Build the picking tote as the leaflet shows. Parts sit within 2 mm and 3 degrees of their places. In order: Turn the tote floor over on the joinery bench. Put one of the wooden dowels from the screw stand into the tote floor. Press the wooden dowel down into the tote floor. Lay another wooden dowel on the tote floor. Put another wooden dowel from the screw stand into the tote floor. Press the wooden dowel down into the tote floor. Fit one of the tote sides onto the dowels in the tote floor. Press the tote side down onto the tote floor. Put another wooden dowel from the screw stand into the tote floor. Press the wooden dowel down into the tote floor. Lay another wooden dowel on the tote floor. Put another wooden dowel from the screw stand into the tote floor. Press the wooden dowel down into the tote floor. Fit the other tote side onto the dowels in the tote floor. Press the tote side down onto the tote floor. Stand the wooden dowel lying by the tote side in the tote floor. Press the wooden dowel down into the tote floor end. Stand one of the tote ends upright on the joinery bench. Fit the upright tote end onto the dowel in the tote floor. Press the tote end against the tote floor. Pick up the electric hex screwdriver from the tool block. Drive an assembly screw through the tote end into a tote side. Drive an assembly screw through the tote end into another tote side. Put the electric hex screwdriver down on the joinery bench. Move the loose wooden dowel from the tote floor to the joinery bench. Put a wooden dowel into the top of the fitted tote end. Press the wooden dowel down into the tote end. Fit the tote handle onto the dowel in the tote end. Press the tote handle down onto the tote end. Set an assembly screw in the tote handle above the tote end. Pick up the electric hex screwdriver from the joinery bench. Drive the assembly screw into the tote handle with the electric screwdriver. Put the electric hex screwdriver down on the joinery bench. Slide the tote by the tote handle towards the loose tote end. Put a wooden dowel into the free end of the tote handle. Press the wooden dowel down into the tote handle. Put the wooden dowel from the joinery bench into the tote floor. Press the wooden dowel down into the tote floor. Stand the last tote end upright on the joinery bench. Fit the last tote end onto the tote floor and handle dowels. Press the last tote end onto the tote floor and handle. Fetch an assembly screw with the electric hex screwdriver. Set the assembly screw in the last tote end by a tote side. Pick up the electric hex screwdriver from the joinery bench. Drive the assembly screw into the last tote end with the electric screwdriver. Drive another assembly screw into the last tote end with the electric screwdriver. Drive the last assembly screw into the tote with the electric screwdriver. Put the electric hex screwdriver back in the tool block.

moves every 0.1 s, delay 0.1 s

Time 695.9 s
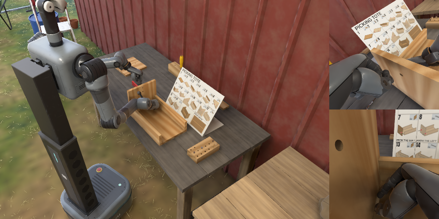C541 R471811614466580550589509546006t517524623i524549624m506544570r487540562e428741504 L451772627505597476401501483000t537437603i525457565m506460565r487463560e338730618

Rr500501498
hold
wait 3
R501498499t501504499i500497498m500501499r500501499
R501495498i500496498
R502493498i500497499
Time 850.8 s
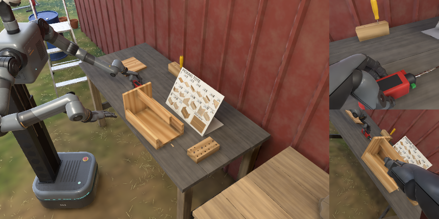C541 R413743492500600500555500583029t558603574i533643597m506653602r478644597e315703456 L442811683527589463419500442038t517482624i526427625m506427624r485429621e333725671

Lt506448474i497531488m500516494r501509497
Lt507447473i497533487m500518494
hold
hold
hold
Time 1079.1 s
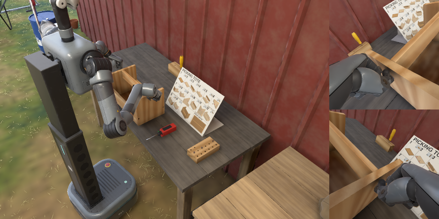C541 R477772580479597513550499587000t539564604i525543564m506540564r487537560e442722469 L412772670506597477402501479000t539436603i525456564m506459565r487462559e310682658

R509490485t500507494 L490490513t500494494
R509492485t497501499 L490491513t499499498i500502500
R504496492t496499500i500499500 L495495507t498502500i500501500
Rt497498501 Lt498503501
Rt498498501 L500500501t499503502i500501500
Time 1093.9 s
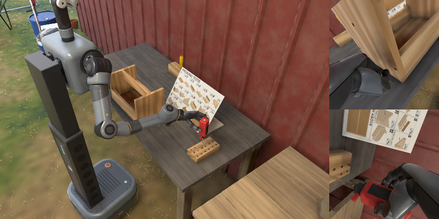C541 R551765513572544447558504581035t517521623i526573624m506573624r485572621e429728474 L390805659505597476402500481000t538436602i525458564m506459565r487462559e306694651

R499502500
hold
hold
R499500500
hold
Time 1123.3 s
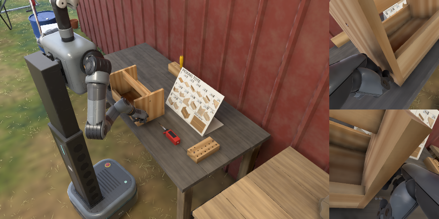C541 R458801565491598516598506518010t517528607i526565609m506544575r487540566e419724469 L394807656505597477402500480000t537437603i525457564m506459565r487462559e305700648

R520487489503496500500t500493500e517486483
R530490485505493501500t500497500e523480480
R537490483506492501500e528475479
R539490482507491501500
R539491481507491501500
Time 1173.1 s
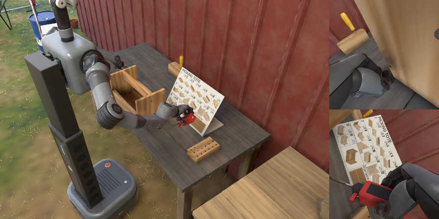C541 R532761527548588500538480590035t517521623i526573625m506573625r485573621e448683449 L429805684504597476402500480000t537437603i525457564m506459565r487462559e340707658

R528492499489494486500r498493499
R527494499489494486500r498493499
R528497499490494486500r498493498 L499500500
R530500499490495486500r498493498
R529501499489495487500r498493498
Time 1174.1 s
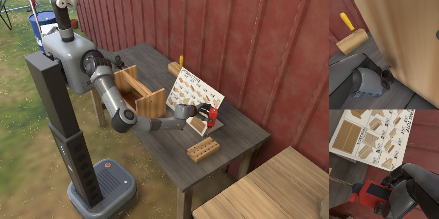C541 R565758526585551487513504599035t517521623i526573625m506573625r485574621e456701460 L429805684504597476402500480000t537437603i525457564m506459565r487462559e340707658

Rr498493498
Rr498493499
Rr498493499
R499498500r498493499
Rr498493498
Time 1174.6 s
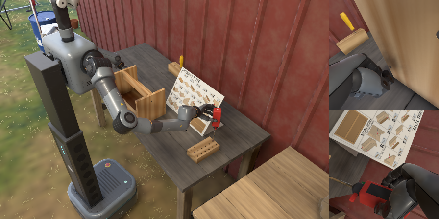C541 R569758525589544487510508599035t517521623i526573625m506573625r485573621e456707463 L429805684504597476402500480000t537437603i525457564m506459565r487462559e340707658

Rr498492498
R500498500r498493498
Rr498493498
Rr498493499
Rr498493499
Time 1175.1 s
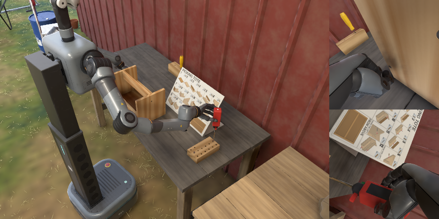C541 R570758526589544487510508599035t517521623i526573625m506573625r485573621e456706463 L429805684504597476402499480000t537437603i525457564m506459565r487462559e340707658

Rr498493499
R499501500502500499500r498493498
R497506497506500498500r498493498
R496508496507500498500r498493498
R496505497r498493499
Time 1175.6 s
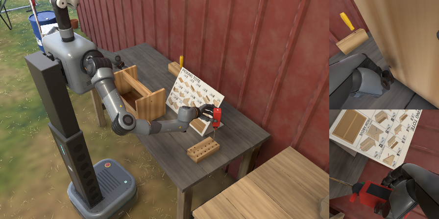C541 R569759525589544489510504599035t517521623i526573625m506573625r485573621e452713465 L429805684504597476402499480000t537437603i525457564m506459565r487462559e340707658

R499500500501500499500r498493499
Rr498493499
R500499500t507551474m500481493r498493498
R499500500r498493498
R499503500r498493498
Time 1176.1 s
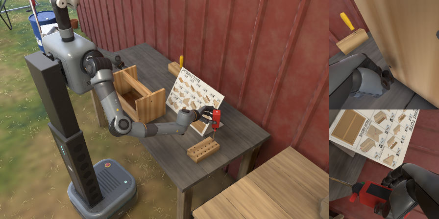C541 R569761525590543491510501599035t517521623i526573625m506573625r485573621e448718469 L429805684504597476402499480000t537437603i525457564m506459565r487462559e340707658

R499505500r498493499
R499505500501500500500r498493499
R499504501r498493499
Rr498493498
Rr498493498
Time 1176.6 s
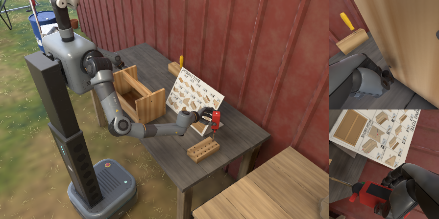C541 R569764525590543491510500599035t517521623i526573625m506573625r485573621e447721471 L429805684504597476402499480000t537437603i525457564m506459565r487462559e340707658

Rr498493498
Rr498493499
Rr498493499
Rr498493499
R500500500r498493498
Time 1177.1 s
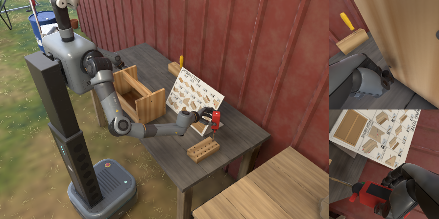C541 R569764525590543491510500599035t517521623i526573625m506573625r485573621e447721471 L429805684504597476402500480000t537437603i525457564m506459565r487462559e340707658

R500500499r498493498
R499501499r498493498
R499502499r498493499
R499502500r498493499
R499501500r498493499
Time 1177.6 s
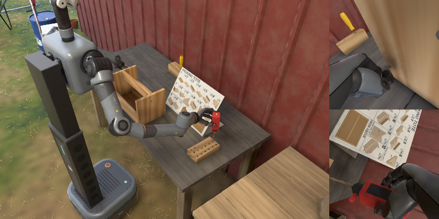C541 R569765524590543491510500599035t517521623i526573625m506573625r485573621e447722472 L429805684504597476402500480000t537437603i525457564m506459565r487462559e340707658

R499502500r498493498
Rr498493498
Rr498493498
Rr498493499
Rr498494499
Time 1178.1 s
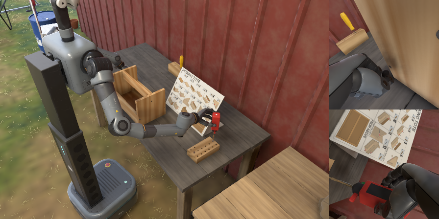C541 R569766524590543491510500599035t517521623i526573625m506573625r485573620e446723473 L429805684504597476402500480000t537437603i525457564m506459565r487462559e340707658

Rr498493499
Rr498493499
Rr498493499
Rr498493498
Rr498493498
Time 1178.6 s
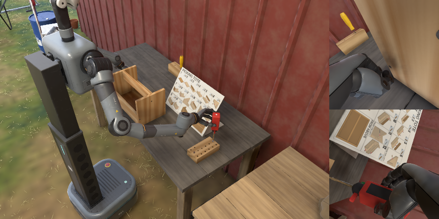C541 R569766524590543491510500599035t517521623i526573625m506573625r485573621e446723473 L429805684504597476402500480000t537437603i525457564m506459565r487462559e340707658

Rr498493498
Rr498493499
Rr498493499
R499501500m500481492r498493499
R499503500r498493498
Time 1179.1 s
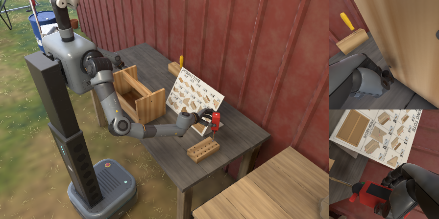C541 R569766524590543491510500599035t517521623i526573625m506573625r485573621e446723473 L429805684504597476402500480000t537437603i525457564m506459565r487462559e340707658

Rr498493498
R500502499r498493499
R500497499m500481493r498494499
R500491499r498494499
R501485500r498493499
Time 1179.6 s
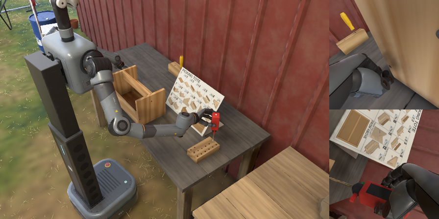C541 R568765524590543491510500599035t517521623i526572625m506573625r485573621e446723473 L429805684504597476402500480000t537437603i525457564m506459565r487462559e340707658

R500482501r498493499
R499480501r498493499
R499479500r498493498
R499477500r498493498
R499478500r498493498
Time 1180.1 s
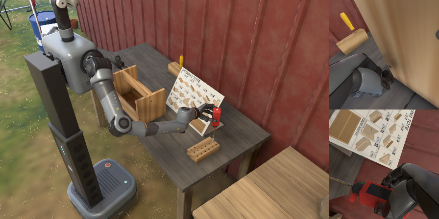C541 R569756524590543491510500599035t517521623i526572625m506573625r485573621e449714466 L429805684504597476402500480000t537437603i525457564m506459565r487462559e340707658

R500485500r498493499
Rr498494499
R499499500r498494499
Rr498493499
R498498502500501499500r498493499
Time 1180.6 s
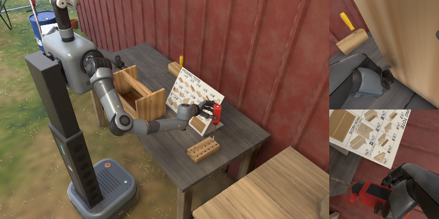C541 R569751524590543491510500599035t517521623i526572625m506573625r485573621e451708462 L429805684504597476402500480000t537437603i525457564m506459565r487462559e340707658

R486494514500504499500r498493499 L498501500
R471490528500508500500r498493498e518457483 L496503499
R462488535500510500500r498493498e527449487
R460490535500510500500r498493498e524465498
R461492534500510500500r498493499e519485506
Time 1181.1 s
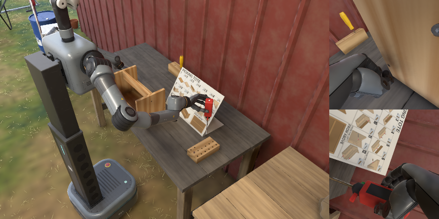C541 R556747536588543480522500597035t517521623i526572625m506573625r485573621e457694457 L428805684504597476402500480000t537437603i525457564m506459565r487462559e339707658

R463493533500511500500r498494499
R463494533499511500500r498494499
R463495534499510500500r498493499
R463496534500510500500r498493499
R463497534500511500500r498493499
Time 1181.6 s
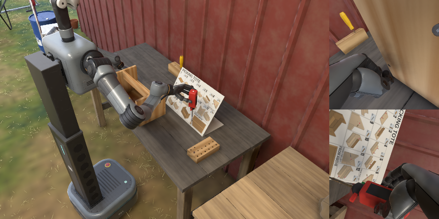C541 R535745553582543463541501591035t517521623i526572625m506573625r485573621e465699464 L428805684504597476402499480000t537437603i525457564m506459565r487462559e339707658

R463499534500511500500r498493498
R465500532500510500500r498493498
R477499521500506500500r498493498e500523529
R491499507r498493499e502506511
R499499499500501500500r498494499
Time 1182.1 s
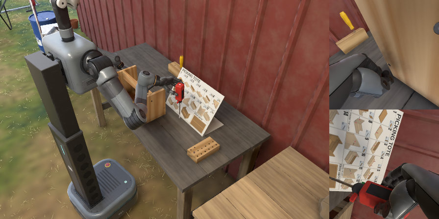C541 R519744568575543450555501584035t517521623i526572625m506573625r485573620e464720483 L428806684504597476402500480000t537437603i525457564m506459565r487462559e339707658

R501499498r498493499
Rr498493499
Rr498493499
Rr498493498 L501501499
Rr498493498 L504502496
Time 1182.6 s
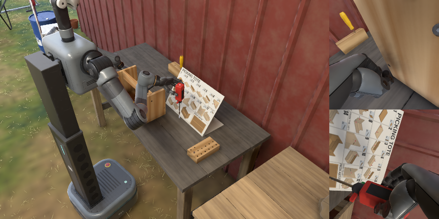C541 R519744568575543450555501583035t517521623i526572625m506573625r485573621e465720483 L429806684504597476402499480000t537437603i525457564m506459565r487462559e339707658

Rm500481492r498493498 L506502495
Rr498493499 L506502495
Rr498494499 L505502495
Rt507551475r498494499 L504502496
Rr498493499 L503501497
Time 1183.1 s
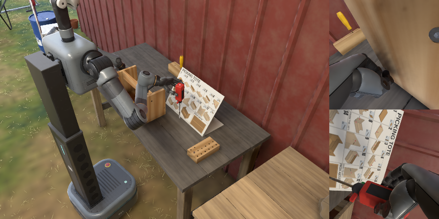C541 R519744568575543450555501583035t517521623i526572625m506573625r485573621e465720483 L431807681504597476402499480000t537437603i525457564m506459565r487462559e341708657

Rr498493499
Rr498493499 Lt500497498
Rr498493498
R500499499501500500500r498493498
R502498497505501505500r498493499 L500500499t500496497
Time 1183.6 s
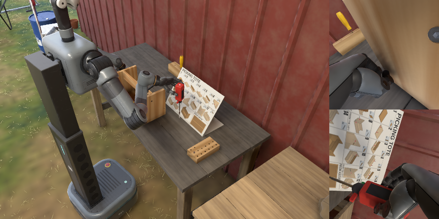C541 R519744568575543450555501583035t517521623i526572625m506572624r485573621e465720483 L432807681504597476402500480000t537437603i525457564m506459565r487462559e341708657

R505497494509502510500m500481493r498494499
R506497491512503512500r498494499
R506497491513503513500r498493499 Lt499496497
R506497492513503513500r498493499
R506496492512503512500r498493499e494495489
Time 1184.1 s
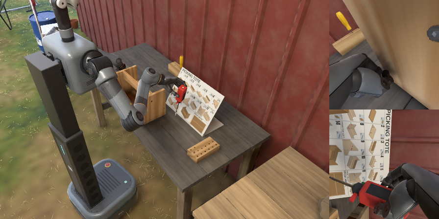C541 R522744564562566457559497580035t517521623i526572625m506572625r485573621e462719478 L432807681504597476402500480000t537437602i525457564m506459565r487462559e341709657

R506497492512503512500r498493498 Lt499495497
R507499492513502512500r498493498
R507504491513503513500r498493498
R507507490513503513500r498494499 Lt499495496i500501500
R507511491512503513500r498494499
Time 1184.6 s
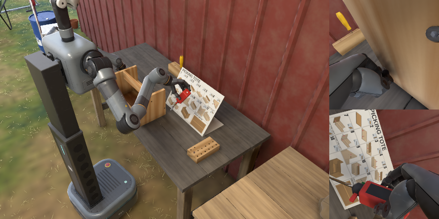C541 R525746561540588473565493576035t517521623i526572625m506572624r485572620e457717473 L432807681504597476402500480000t537436602i525457564m506459565r487462559e342708657

R507515491512503513500r498494499
R507519491513503512500r498494499
R507521491513503512500r498494499 Lt500499498
R507526491512503512500r498494499 Lt500500499i500501500
R507530491512503512500r498494499 Li500500501
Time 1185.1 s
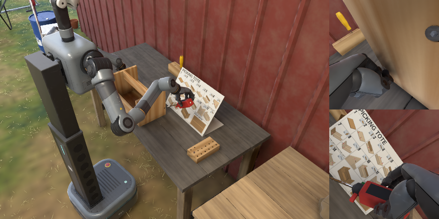C541 R528757556516599494571493570035t517521623i526572625m506572625r485573621e451718470 L432807681504597476402500480000t537436602i525457564m506459565r487462559e342708657

R507534491512503512500r498493499 L500500500t499499500i500500501
R507537491512503512500r498493499
R507541491512502512500r498493499 Li500501500
R508542491512502512500r498493498 Lt500498499
R508543490512503513500r498493498
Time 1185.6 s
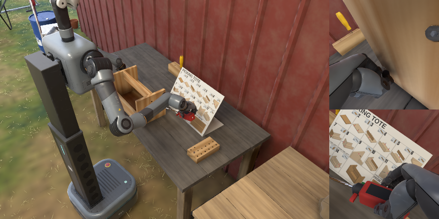C541 R531778552492598516576495565035t517521623i526572625m506572625r485573621e449720471 L432807681504597476402500480000t537437603i525458564m506459565r487462559e342708657

R507543490513503513500r498493498
R506541492512503512500r498494499
R505536494510503510500r498494499
R500526500508502508500r498494499
R494516507505501505500r498494499
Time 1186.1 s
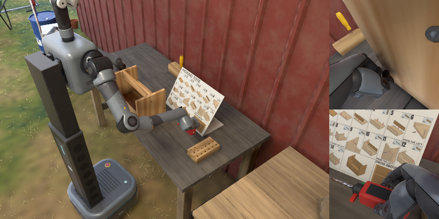C541 R534801549473589537580499561035t517521623i526572625m506572624r485573620e455722478 L432807681504597476402499480000t538437603i525458564m506459565r487462559e342708657

R491507512502501502500r498494499
R489501514r498494499
R492498509500500500500r498494499
Rr498494499
Rr498494499
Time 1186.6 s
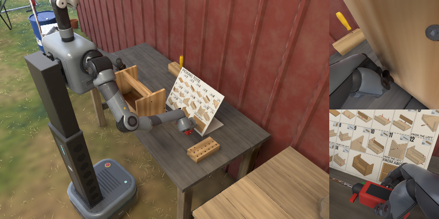C541 R530803555470587540580500560035t517521623i526572625m506572624r485573621e455725481 L432807681504597476402500480000t538437603i525458564m506459565r487462559e342708657

Rr498494499
Rr498494499
R500497502r498494499
R500496504r498494499
R499497504r498494499
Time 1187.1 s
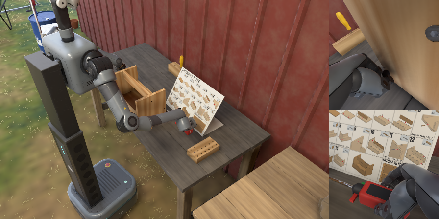C541 R530803555470586540580500560035t517521623i526572625m506572624r485573621e455725482 L432807681504597476402500480000t538437603i525458564m506459565r487462559e342708657

R498498503t508551475r498494499
R497499502r498494499
R497499502r498494499
R498499502r498494499
Rr498494499
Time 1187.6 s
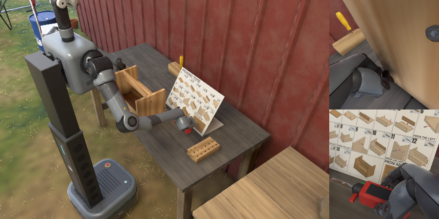C541 R529803557470587540580500560035t517521623i526572625m506572624r485573621e454725482 L432807681504597476402500480000t538437603i525458564m506459565r487462559e342708657

Rr498494499
Rr498494499
Rr498494499
R499498500r498494499
R498498500r498494499
R497499502r498494499
R496499503t507551475r498494499
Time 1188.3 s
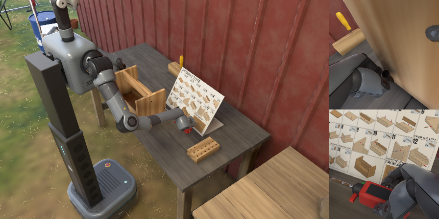C541 R529803557470587540580500560035t517521623i526572625m506572624r485573621e454725481 L432807681504597476402500480000t538437603i525458564m506459565r487462559e342708657

R496499504r498494499
R497499504r498494499
R497498504r498494499
R497496504499500499500m500481492r498494499
R496496503498500499500r498494499
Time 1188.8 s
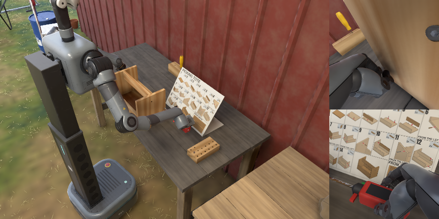C541 R527803559470587540580500560035t517521623i526572625m506572624r485573621e453726482 L432807681504597476402500480000t538437603i525458564m506459565r487462559e342708657

R496496503498501499500r498494499
R497495504498501498500r498494499
R497496504r498494499
R498497502499500499500r498494499
Rr498494499
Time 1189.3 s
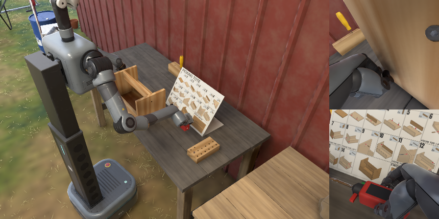C541 R525801561473589537581500559035t517521623i526572625m506572624r485573621e451726481 L432807681504597476402500480000t538437603i525458564m506459565r487462559e342708657

Rr498494499
Rr498494499
R499499500r498494499
R498499501r498494499
R497499502r498494499
R497498503r498494499
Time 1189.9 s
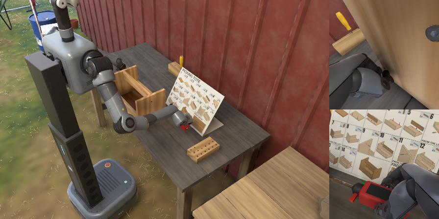C541 R525801561474589537581500559035t517521623i526572625m506572624r485573621e451726481 L432807681504597476402500480000t538437603i525458564m506459565r487462559e342708657

R497498503r498494499
R496499504r498494499
R495499505r498494499
Rr498493499 Lt499497498
R496499505r498493499
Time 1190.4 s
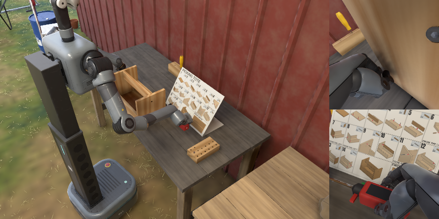C541 R524801562474589536581500559035t516521623i526572625m506572624r485573621e450727480 L432807681504597476402499480000t537438603i525458564m506459565r487462559e342708657

R496499505r498494499 Lt499496497
Rt509552475r498494499
Rr498494499 Lt500495497
R496499504r498494499 Lt500495496
Rt509552474m500482493r498494499 Lt500494496
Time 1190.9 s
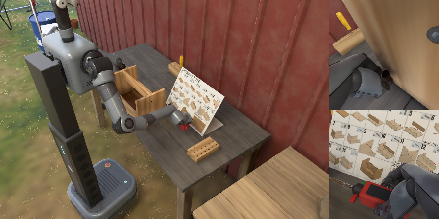C541 R524801562474589537581499559035t516520623i526571625m506572624r485573620e450727481 L432807681504597476402499480000t537438603i525458564m506459565r487462559e341708657

R496499504r498494499
Rr498494499
Rr498494499 Lt499494495
Rr498494499
R497500503r498494499 Lt499494495
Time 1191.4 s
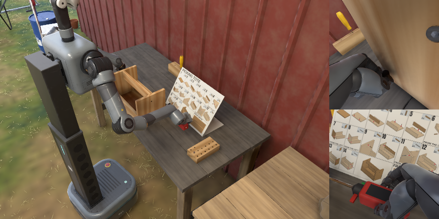C541 R524801563475589537581499559035t516520623i526571625m506572624r485572620e449727481 L431807681504597476402499480000t537437603i525458564m506459565r487462559e341708657

R497499503r498494499 Lt499493495
R497499503r498494499
Rr498494499
R497499503t510553474r498494499
Rr498494499 Lt500494494i500500501
